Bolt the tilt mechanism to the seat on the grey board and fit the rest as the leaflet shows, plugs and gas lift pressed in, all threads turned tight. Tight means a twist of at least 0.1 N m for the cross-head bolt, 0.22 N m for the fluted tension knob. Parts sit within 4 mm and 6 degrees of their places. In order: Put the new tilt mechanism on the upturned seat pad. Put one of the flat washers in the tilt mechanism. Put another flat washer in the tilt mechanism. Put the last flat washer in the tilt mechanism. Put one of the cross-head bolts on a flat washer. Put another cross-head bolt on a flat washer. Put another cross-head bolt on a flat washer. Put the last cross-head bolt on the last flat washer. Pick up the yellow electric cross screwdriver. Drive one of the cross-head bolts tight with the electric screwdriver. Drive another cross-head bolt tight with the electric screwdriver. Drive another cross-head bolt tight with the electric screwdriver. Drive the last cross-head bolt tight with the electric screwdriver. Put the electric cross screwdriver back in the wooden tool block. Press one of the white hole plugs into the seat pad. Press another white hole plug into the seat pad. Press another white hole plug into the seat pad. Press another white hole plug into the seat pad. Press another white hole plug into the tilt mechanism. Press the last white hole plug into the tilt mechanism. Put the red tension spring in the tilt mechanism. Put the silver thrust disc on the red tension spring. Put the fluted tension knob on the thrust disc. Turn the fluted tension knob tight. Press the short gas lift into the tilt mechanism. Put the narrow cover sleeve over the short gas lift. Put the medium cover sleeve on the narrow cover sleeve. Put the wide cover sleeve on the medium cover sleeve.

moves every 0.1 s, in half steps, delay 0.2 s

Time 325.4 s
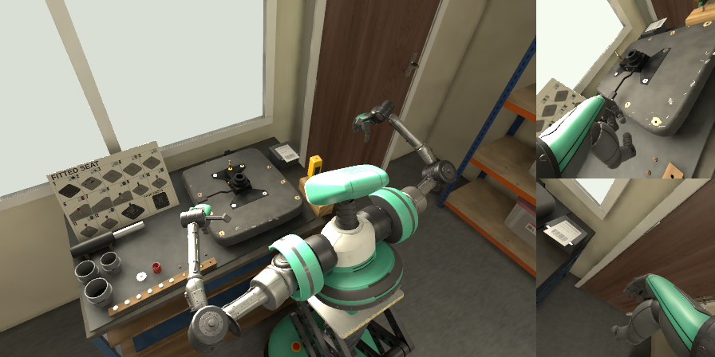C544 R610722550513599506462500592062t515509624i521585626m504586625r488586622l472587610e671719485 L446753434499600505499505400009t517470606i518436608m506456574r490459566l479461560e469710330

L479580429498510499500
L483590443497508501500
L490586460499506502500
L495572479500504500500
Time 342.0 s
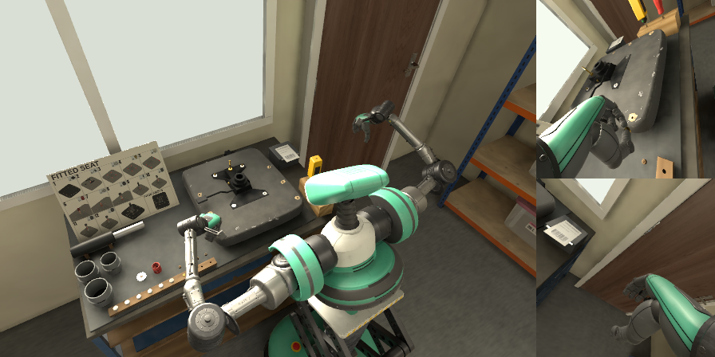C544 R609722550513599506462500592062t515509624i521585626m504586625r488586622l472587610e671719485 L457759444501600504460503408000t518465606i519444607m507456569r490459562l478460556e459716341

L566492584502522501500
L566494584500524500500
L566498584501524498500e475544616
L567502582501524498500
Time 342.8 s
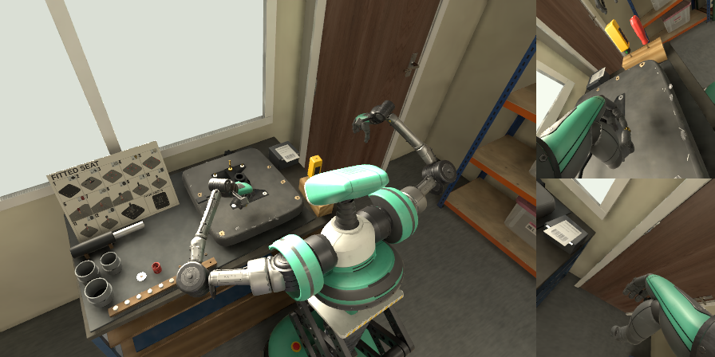C544 R609721550513599506462500592062t515509624i521585626m504586625r488586622l472587610e671719485 L486757480502600503430503428000t518465606i519444607m507456569r490459562l478460556e447736389

L560516574500518500500
L548514558503510499500
L532512538503504499500
L514506517
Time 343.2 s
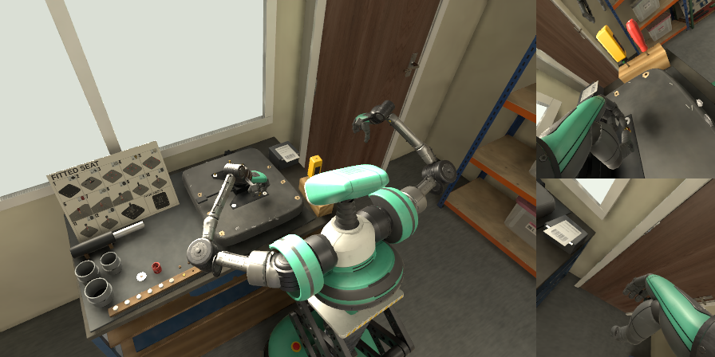C544 R609722550513599506462500592062t515509624i521585626m504586625r488586622l472587610e671719485 L500761498502600502420503440000t518465606i519444607m507456569r490459562l478460556e453739409

hold
hold
hold
hold
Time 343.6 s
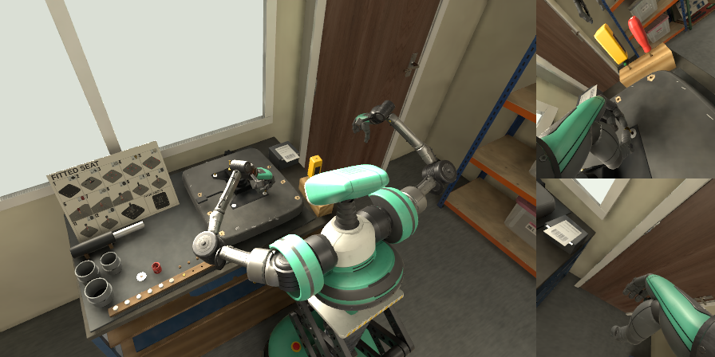C544 R609722550513599506462500592062t515509624i521585626m504586625r488586622l472587610e671719485 L502761500502600503420503440000t518465606i519444607m507456569r490459562l478460556e454739411

L500500500498500499500
L499502502493500496500
L497502501486500492500
L499502502483500493500
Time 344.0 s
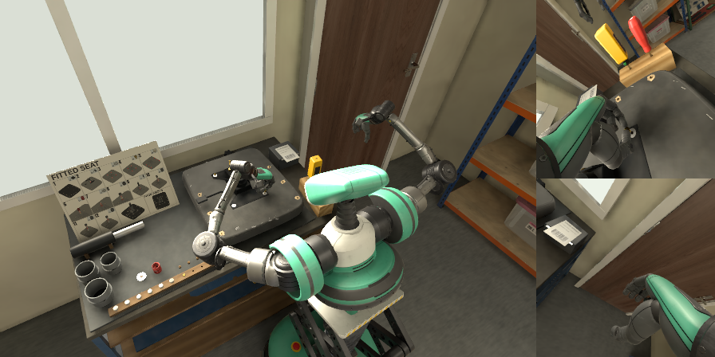C544 R609722550513599506462500592062t515509624i521585626m504586625r488586622l472587610e671719485 L502762500504600499420503440000t518465606i519444607m507456569r490459562l478460556e454739412

L500504500485500494500
L500506500
L500506500
L500506500
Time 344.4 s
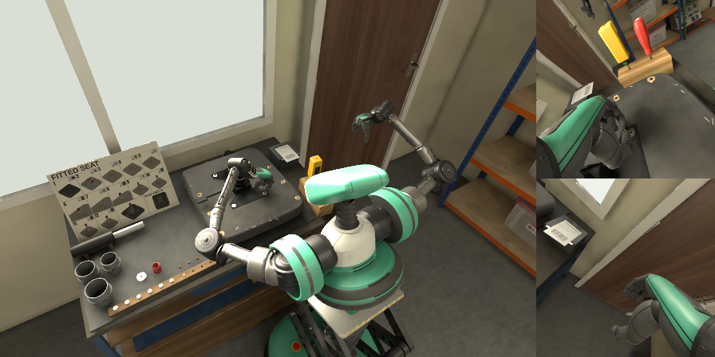C544 R609722550513599506462500592062t515509624i521585626m504586625r488586622l472587610e671719485 L502763500508599491420501440000t518465606i519444607m507456569r490459562l478460556e456739415

L501506498
L501506498
L500506500
L500506500
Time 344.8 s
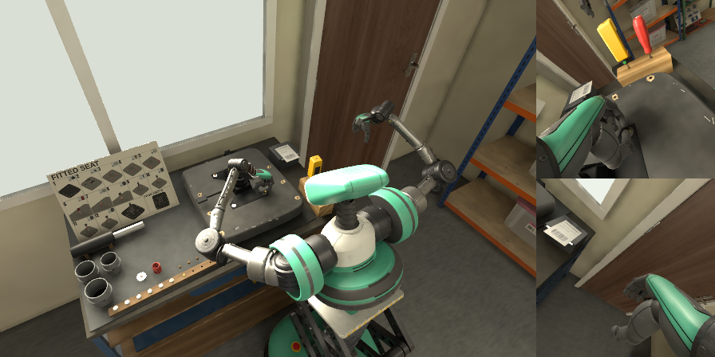C544 R609722550513599506462500592062t515509624i521585626m504586625r488586622l472587610e671719485 L502764500508599491420501440000t518465606i519444607m507456569r490459562l478460556e456740415

L500504500
L500500500i500502500
hold
hold
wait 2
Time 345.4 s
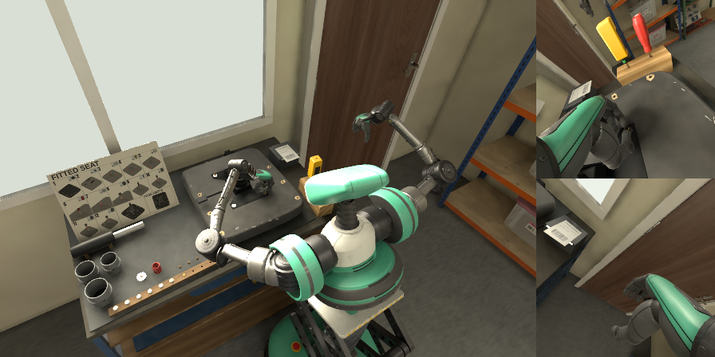C544 R610722550513599506462500592062t515509624i521585626m504586625r488586622l472587610e671719485 L502765500508599491420501440000t518465606i519444608m507456569r490459562l478460556e456740415

hold
L498498499
Lt500499500i500501500
Lt500501500i500500499
L497496496i500499500
L488484484t500503500i500498500
L475470470500496500500t500501500i500500499
L456468446502488501500t500502500i500501498
L442474427502482501500t500505500i499494499m500500502r500500502l500500502
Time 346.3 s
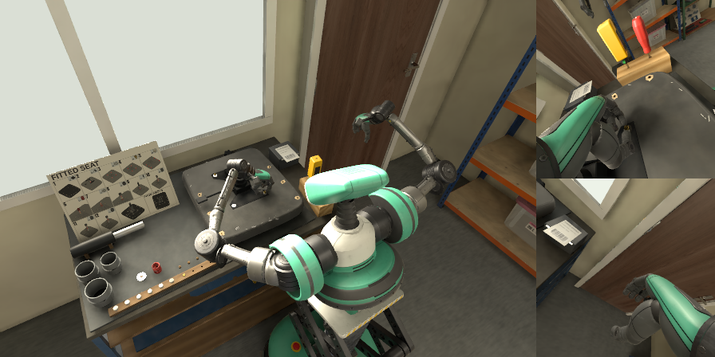C544 R610722551513599506462500592062t515509624i521585626m504586625r488586622l472587610e671719485 L499762497508599491421501439003t518467606i518442608m507456569r490459562l478460556e454739412

L435482419502480501500t500503500i499494500m500501503
L434490420501480503500m500501503r500500502
L434494420501478503500t500500501m499500503r500500502l501500502e484476388
L435496419503478504500
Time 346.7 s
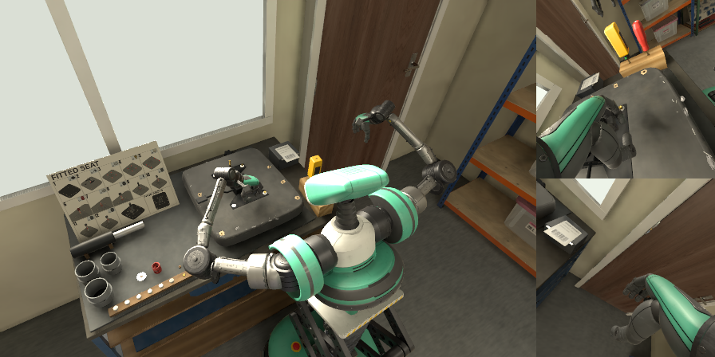C544 R609722550513599506462500592062t515509624i521585626m504586625r488586622l472587610e671719485 L486758481507600494431501428008t518470606i518436608m507457572r490459564l478460558e448737391

L433498418503478504500
L433504418501478503500m500499501r500501501l500501501
L434506420501478503500
L434508420501478503500m500500501
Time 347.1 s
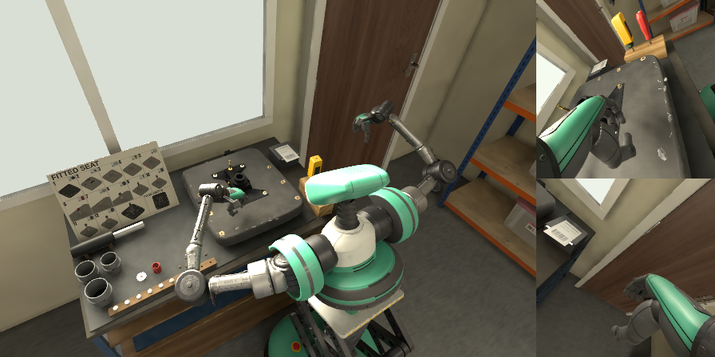C544 R609722550513599506462500592062t515509624i521585626m504586625r488586622l472587610e671719485 L471758464506600497444501417009t518470607i518436608m506457573r490459566l479461559e448730366

L434510420502478501500
L434512420502478501500
L434516420501480503500e552448421
L434520420503478504500e554458434
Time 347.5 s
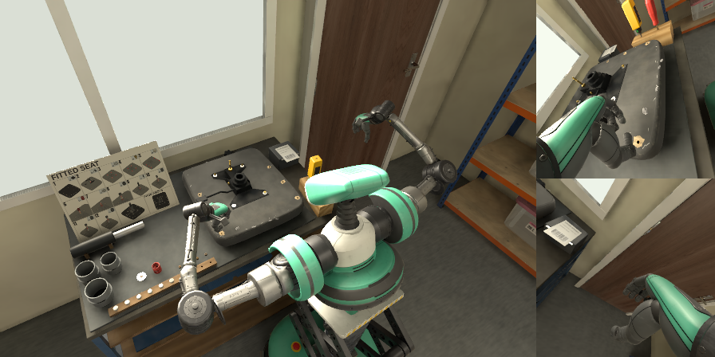C544 R609722550513599506462500592062t515509624i521585626m504586625r488586622l472587610e671719485 L457760447505600500458502409009t518470607i518436608m506457574r490460566l478461560e457717344

L436524421503478504500
L438528422501478503500
L438532422501478503500
L438536425501478503500
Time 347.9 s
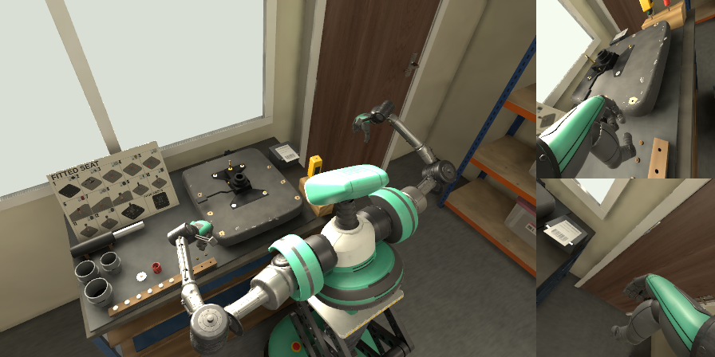C544 R609721550513599506462500592062t515509624i521585626m504586625r488586622l472587610e671719485 L443765430503600503474503404009t518470607i518436608m506457574r490460566l478461560e468709331

L439542428501480503500
L444546432501482503500
L456542446501488503500
L470532463
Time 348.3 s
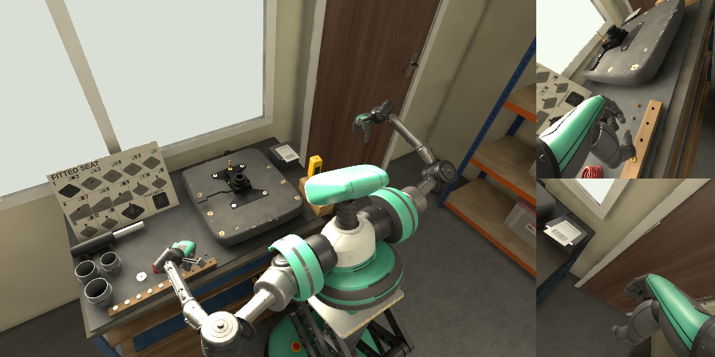C544 R609722550513599506462500592062t515509624i521585626m504586625r488586622l472587610e671719485 L430774415501600504489504401009t518470607i518436608m506457574r490460566l478461560e475707326

L486518481
hold
hold
hold
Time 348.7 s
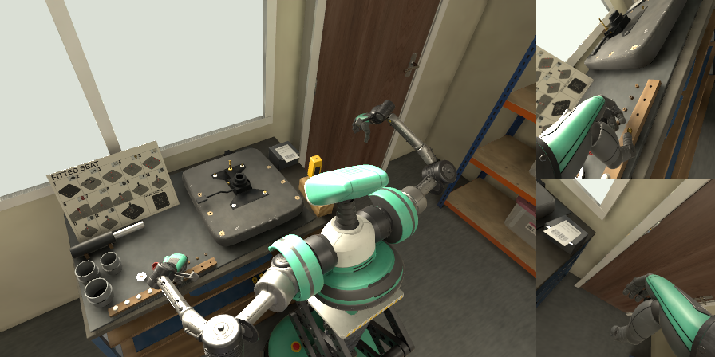C544 R609722550513599506462500592062t515509624i521585626m504586625r488586622l472587610e671719485 L426779410500600504491504401009t518470607i518436608m506457574r490460566l478461560e475708325

L500500500
hold
L499504502
L500508500
L500510500
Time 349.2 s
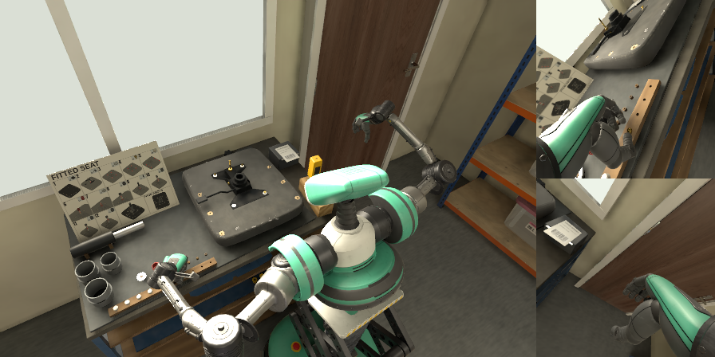C544 R609722550513599506462500592062t515509624i521585626m504586625r488586622l472587610e671719485 L426779410500600504491504401009t518470607i518436608m506457574r490460566l478461560e475708326

L500508500
L500508500
L500510500
L500508500
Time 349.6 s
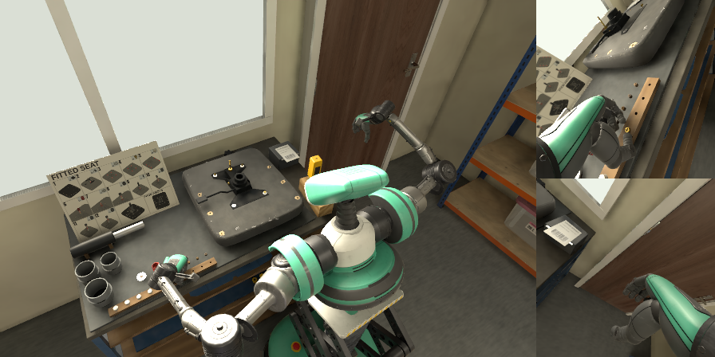C544 R609722550513599506462500592062t515509624i521585626m504586625r488586622l472587610e671719485 L426781410500600504491504401009t518470607i518436608m506457574r490460566l478461560e475708326

L500500500
hold
hold
hold
hold
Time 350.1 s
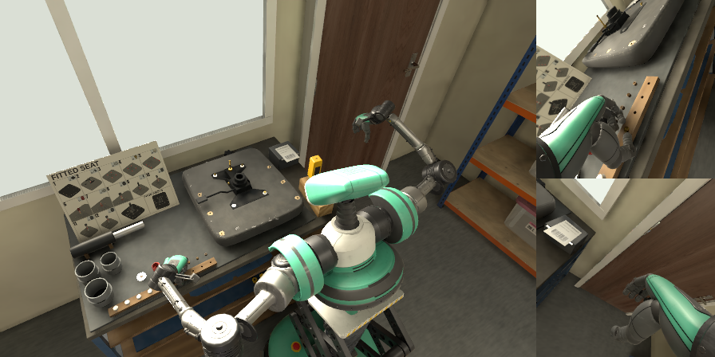C544 R609722550513599506462500592062t515509624i521585626m504586625r488586622l472587610e671719485 L426782410500600504491504401009t518470606i518436608m506457574r490460566l478461560e474708326

hold
Lt500499500i500501500
Lt500495500i501505500
hold
Li501505500
Li500505500
Lt500499500i500505500
Lt500498500i500505500
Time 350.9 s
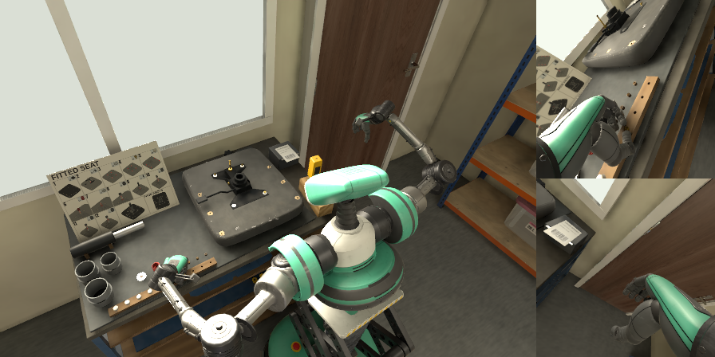C544 R609722550513599506462500592062t515509624i521585626m504586625r488586622l472587610e671719485 L426782410500600504491504401002t518466606i519441608m506457574r490460566l478461560e474708326

L500502500t500501499i500501499
Lt500500499i500501499m500500498r500500498l501499498
Lm500500497r500500497
Lt500498500i500502500l501500497
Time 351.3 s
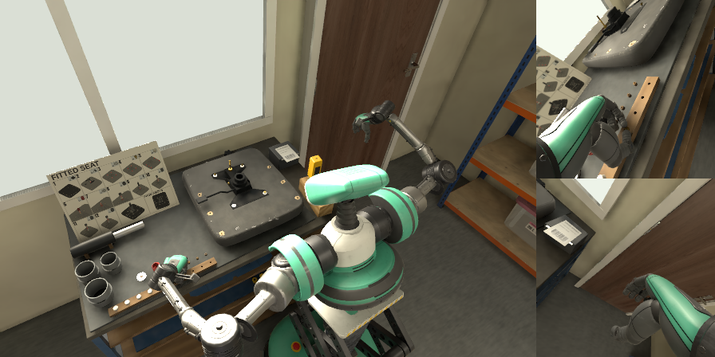C544 R610722550513599506462500592062t515509624i521585626m504586625r488586622l472587610e671719485 L426782410500600504491504401000t517466606i519444608m506457574r490460566l478461560e474708326

Lm500500497r500499498l500500498
Lr500499498
hold
hold
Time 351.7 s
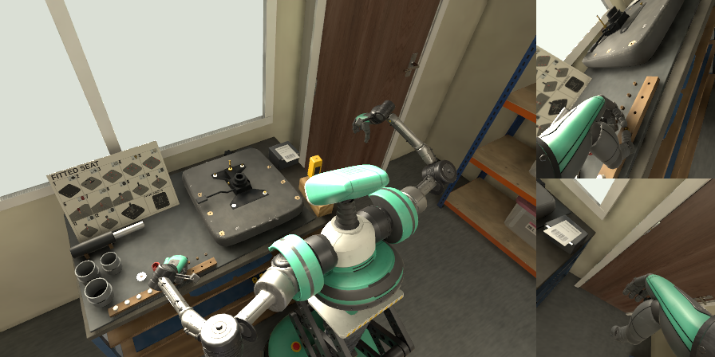C544 R610722550513599506462500592062t515509624i521585626m504586625r488586622l472587610e671719485 L426782410500600504491504401000t517466606i519444608m506457570r490459563l479461557e474708326

L501490498
L502476501
L508462514500502500500t501498499i501502499
L518452530500506500500
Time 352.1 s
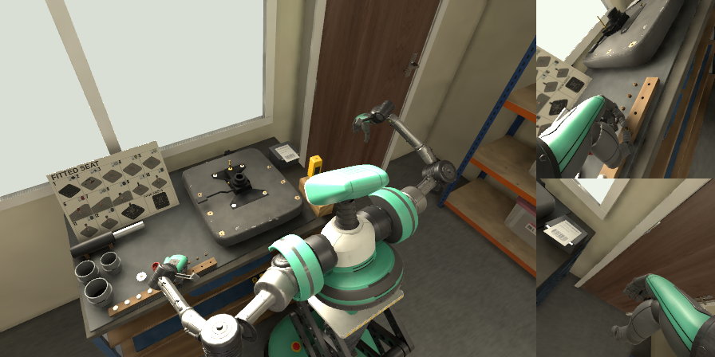C544 R609722550513599506462500592062t515509624i521585626m504586625r488586622l472587610e671719485 L426780410500600504491504401000t517465606i519445608m506457570r490459562l479461556e475708326

L531448551500512500500
L542450569500520500500
L545458580500522500500
L548464583500522500500
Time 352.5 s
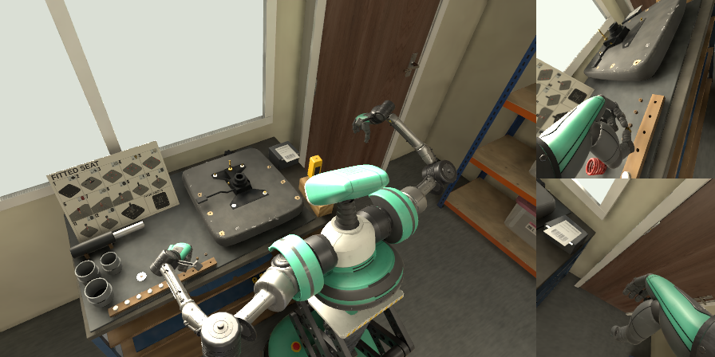C544 R610721550513599506462500592062t515509624i521585626m504586625r488586622l472587610e671719485 L432769420500600504482504402000t518465606i519445608m506457570r490459562l479461556e472708328

L551470585501522498500
L551476585501522498500
L551480585500522500500
L550484587502524501500
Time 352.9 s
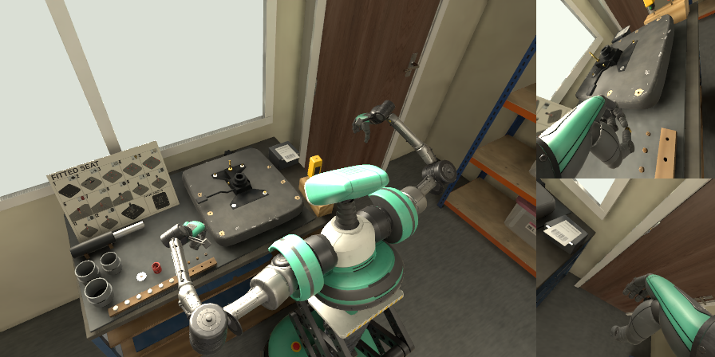C544 R609721550513599506462500592062t515509624i521585626m504586625r488586622l472587610e671719485 L443762438501600504466504406000t518465606i519445608m506457570r490459562l479461556e462713337

L552488588502524501500
L552490588500522500500
L552494588501522498500
L552498588501522498500
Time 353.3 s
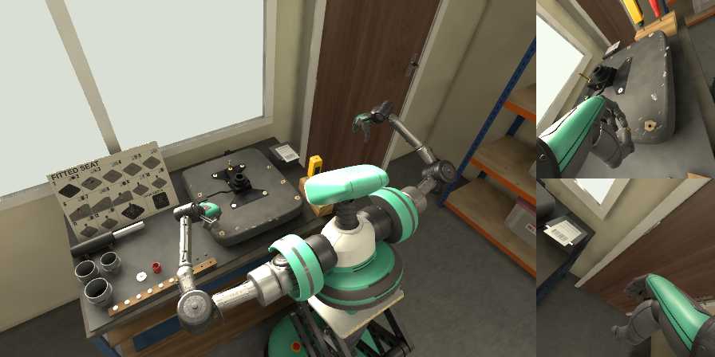C544 R609721550513599506462500592062t515509624i521585626m504586625r488586622l472587610e671719485 L454760457501600503450503414000t518465606i519445608m506457570r490459562l479461556e451725355

L551502585500522500500e481538601
L551506582502520501500
L540508568502512501500
L529510548502506501500
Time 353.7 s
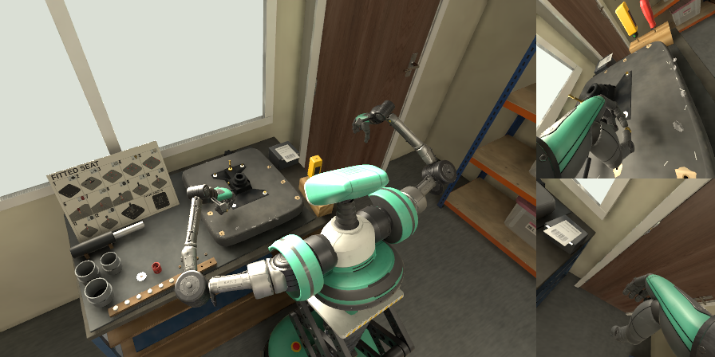C544 R609722550513599506462500592062t515509624i521585626m504586625r488586622l472587610e671720485 L465760476502600503436504423000t518465606i519445608m506457570r490459562l479461556e447734377

L514506524
L506500506
hold
hold
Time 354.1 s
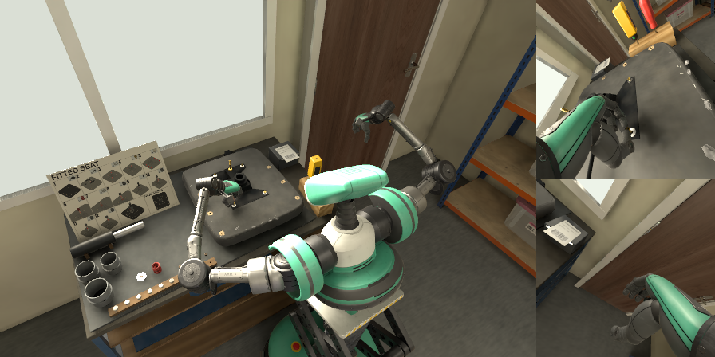C544 R609721550513599506462500592062t515509624i521585626m504586625r488586622l472587610e671720485 L469761482501600504434504425000t518465606i519445608m506457570r490459562l479461556e447736384

L500500500498500499500
L499502502496500495500
L499502502492500489500
L497502501491500488500
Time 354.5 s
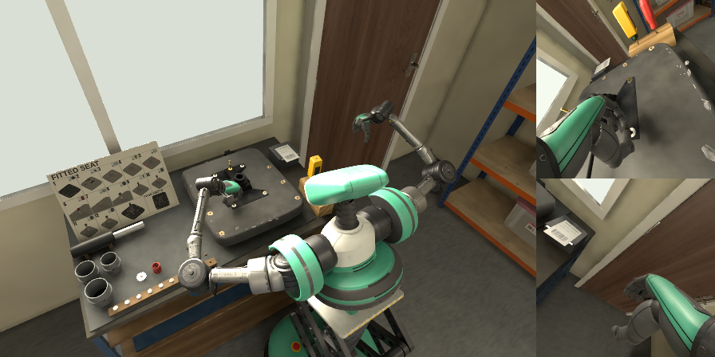C544 R609722550513599506462500592062t515509624i521585626m504586625r488586622l472587610e671720485 L469762482503600502434504425000t518465606i519445608m506457570r490459562l479461556e447736385

L497502501491500488500
L498504499
L500506500
L500506500
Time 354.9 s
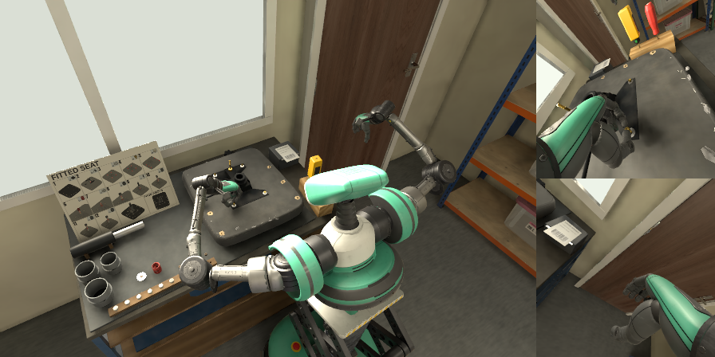C544 R609722550513599506462500592062t515509624i521585626m504586625r488586622l472587610e671720485 L469762482511599496435504424000t518465606i519445608m506457570r490459562l479461556e447737387

L500506500
L500506500
L500506500
L501506498
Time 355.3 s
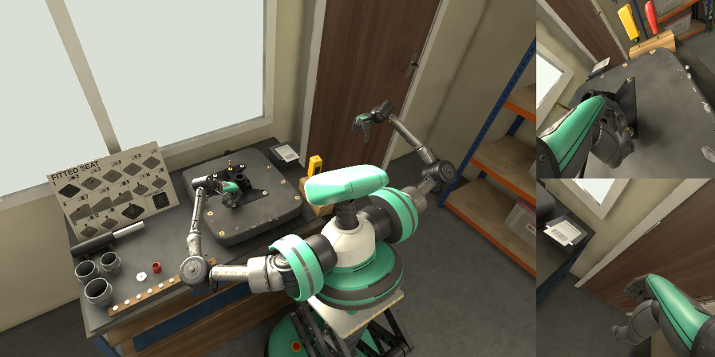C544 R609722550513599506462500592062t515509624i521585626m504586625r488586622l472587610e671720485 L469764483511599497435504424000t518465606i519445608m506457570r490459562l479461556e447738387

L501506498
hold
L500498500
hold
hold
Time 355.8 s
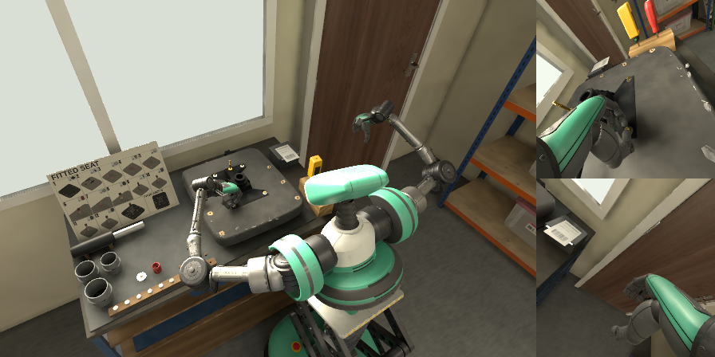C544 R609722550513599506462500592062t515509624i521585626m504586625r488586622l472587610e671720485 L469765483510599496435504424000t518465606i519445608m506457570r490459562l479461556e447738387

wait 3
Li500502499
Lt500499500i500501500
Lt500501500i500499500
L497494496t500502500i500498500
L491476484500498500500t500503500i500497500
L481458469499494502500t500501500i500499500
L465452447501486503500t500504500i499494500m500500502r500500502l500500502
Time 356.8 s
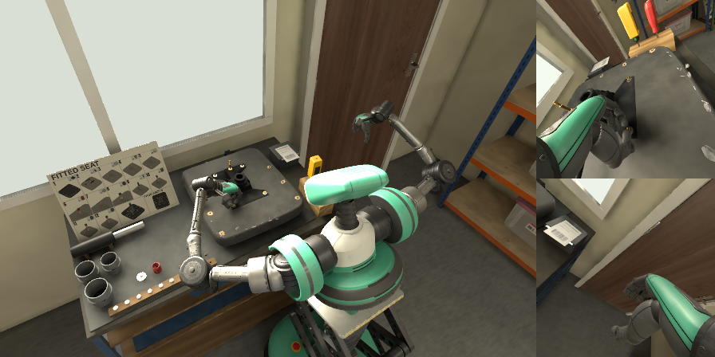C544 R609722550513599506462500592062t515509624i521585626m504586625r488586622l472587610e671720485 L469764482511599496435504424001t518466606i519443608m506457570r490459562l479461556e447737386

L452456426500478504500t500504500i499493500m500500503
L445462413500474504500t500503500m500500504r500501503
L442468411498474504500r500500502l500500502
L442474411498474504500i499499499r500500502
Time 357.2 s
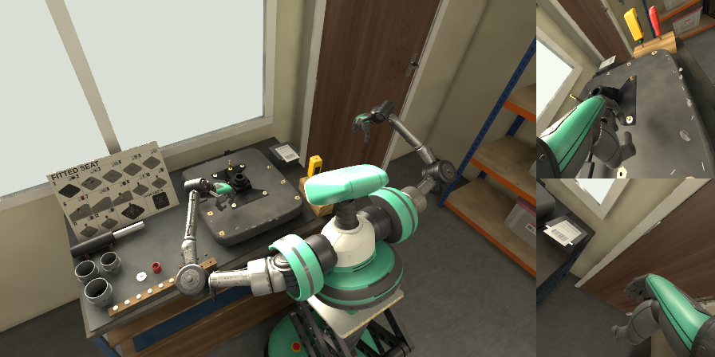C544 R609722550513599506462500592062t515509624i521585626m504586625r488586622l472587610e671720485 L460754469508600498445503417009t518470606i518437608m506457572r490459564l478461558e447731369

L442480411498474504500r500500501
L440482410500474504500l501500500
L441486408500474504500t499500500
L441490408500474504500e555452421
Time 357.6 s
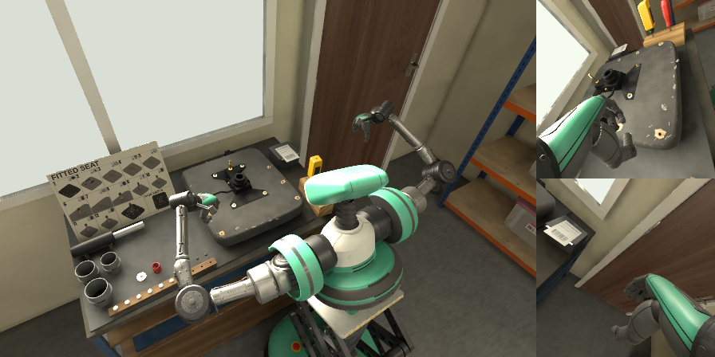C544 R609722550513599506462500592062t515509624i521585626m504586625r488586622l472587610e671720485 L447749450506600499462501407010t518471606i518435607m506457574r490459566l478461560e454720348

L441492408500474504500e554462434
L440496410500474504500e551474444
L440498410498474504500e552474451
L441504408498474504500e548478458
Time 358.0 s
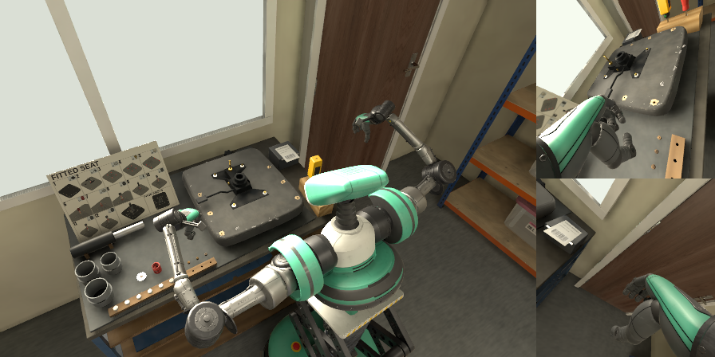C544 R610722550513599506462500592062t515509624i521585626m504586625r488586622l472587610e671720485 L434747430503600500481501402010t517471606i518435607m506457574r490460566l479461559e466711333

L443508412498476504500
L453508428500484504500
L466512449499492502500
L482506474
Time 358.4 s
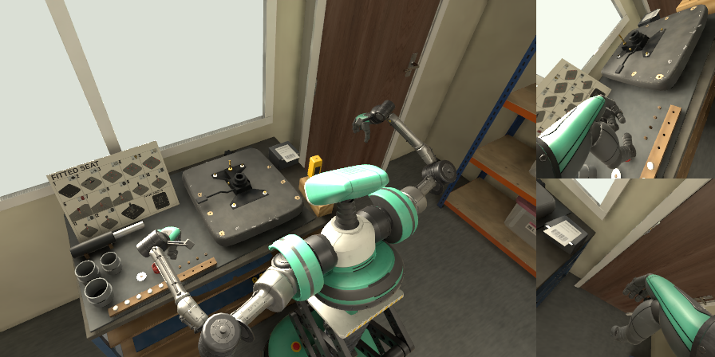C544 R609721550513599506462500592062t515509624i521585626m504586625r488586622l472587610e671719485 L421748411500600500500500400010t517471606i518435607m506457574r490460566l479461559e475708325

L493502492
hold
hold
hold
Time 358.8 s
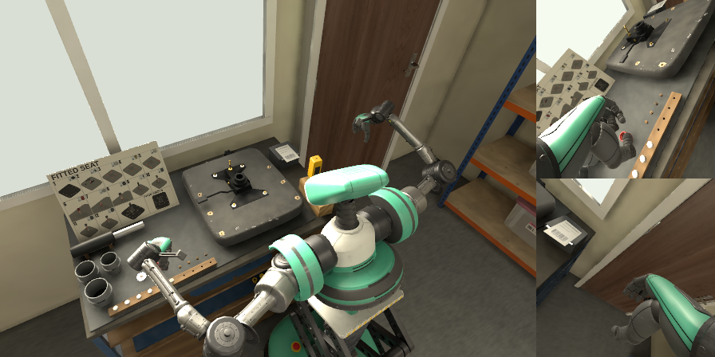C544 R609722550513599506462500592062t515509624i521585626m504586625r488586622l472587610e671719485 L418750406500600500502500400010t517471606i518435607m506457574r490460566l479461559e476708325

B500506500
B500516500
B500527500
B499537500
B499546499
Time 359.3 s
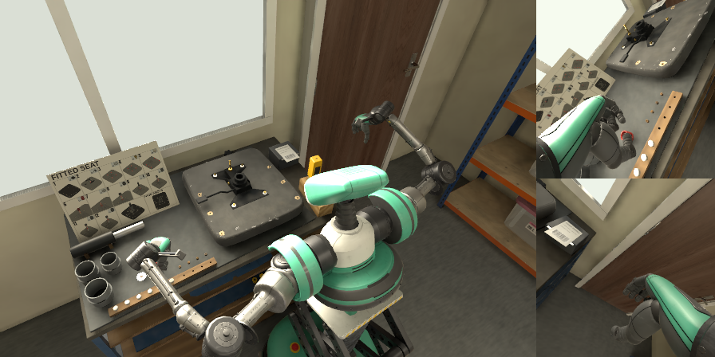C544 R607722549513599506462500592062t515509624i521585626m504586625r488586622l472587610e666719482 L415749405499600500501500400010t517471606i518435607m506457574r490460566l479461559e471708322

B499552499
B500555499
B500557500
L500500500 B499557500
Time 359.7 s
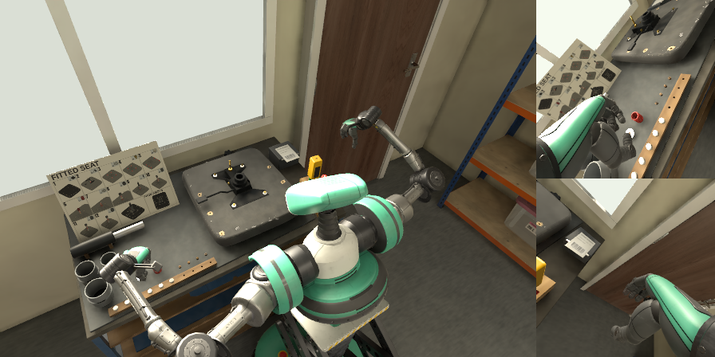C544 R586721536513599506462500592062t515509624i521585626m504586625r488586622l472587610e648719470 L394749392499600500501500400010t517471606i518435607m506457574r490460566l479461559e452708311

B499554500
B499549499
B500542499
B500533500
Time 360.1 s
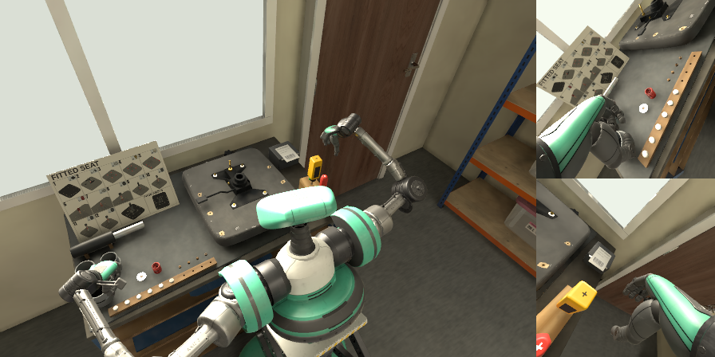C544 R568721524513599506462500592062t515509624i521585626m504586625r488586622l472587610e628719458 L376750381500600500501500400010t517471606i518435607m506457574r490460566l479461559e432708298

B500523500
B499512500
hold
hold
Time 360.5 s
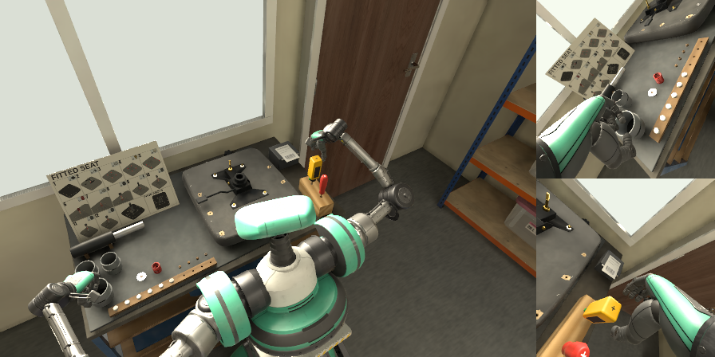C544 R557721518514599506462500592062t515509624i521585626m504586625r488586622l472587610e619719452 L365750375500600500501500400010t517471606i518435607m506457574r490460566l479461559e423708293

hold
hold
hold
hold
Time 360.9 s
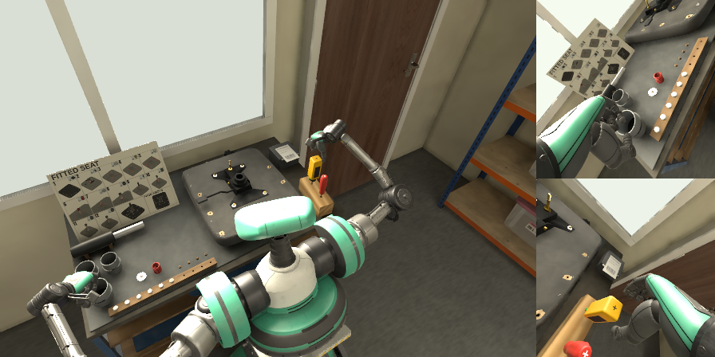C544 R558722518513599506462500592062t515509624i521585626m504586625r488586622l472587610e619719452 L366749375499600500501500400010t517471606i518435607m506457574r490460566l479461559e423708293

hold
hold
R492496502
R485492506t500498500i500502500m500502500r500502500l500502499
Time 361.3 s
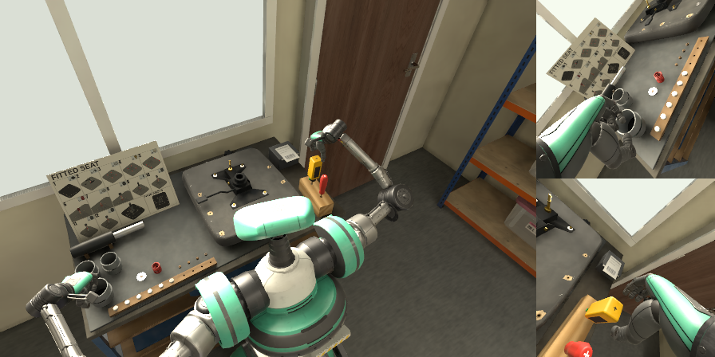C544 R557722518513599506462500592062t515509624i521585626m504586625r488586622l472587610e619719452 L365750374500600500501500400010t517471606i518435607m506457574r490460566l479461559e423708293

R484502505502498501500
R488514505
R494512503
hold
